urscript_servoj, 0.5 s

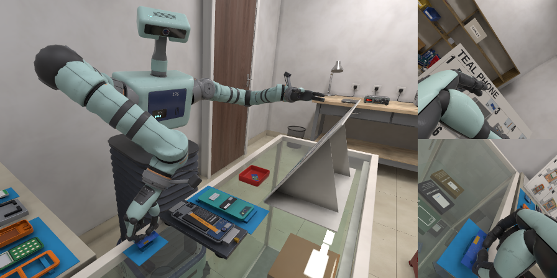R joints 116 65 -126 102 -127 95 -65, 520 -361 19, 0 0 -100, 7 -100 0, 0, tips 15 29 91, 16 46 91, 6 37 55. L joints 23 76 0 112 90 -15 103, 568 298 278, 40 -90 17, -91 -37 16, 81, tips 13 10 103, 18 -89 104, 3 -89 105. Torso joints 196. Base. Camera 889 -545 393, -65 68 -34, 71 70 2
servoj([2.0241, 1.1414, -2.2036, 1.7749, -2.2172, 1.6496, -1.1425]) # right
rq_move(255) # right
set_thumb([0.015, 0.029, 0.091]) # right
set_index([0.016, 0.046, 0.091]) # right
set_middle([0.006, 0.037, 0.055]) # right
servoj([0.3949, 1.3309, 0.0016, 1.9556, 1.5655, -0.2610, 1.7929]) # left
rq_move(0) # left
set_thumb([0.013, 0.010, 0.103]) # left
set_index([0.018, -0.089, 0.104]) # left
set_middle([0.003, -0.089, 0.105]) # left
set_torso([0.196])
set_base([0.000, 0.000, 0.0000])

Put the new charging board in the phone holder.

servoj([2.0979, 1.0070, -2.1372, 1.8181, -2.1451, 1.7765, -1.0909]) # right
set_thumb([0.015, 0.033, 0.089]) # right
set_index([0.016, 0.043, 0.090]) # right
set_middle([0.006, 0.038, 0.053]) # right
servoj([0.3956, 1.3306, 0.0006, 1.9553, 1.5644, -0.2614, 1.7938]) # left
set_base([0.000, 0.000, -0.0001])
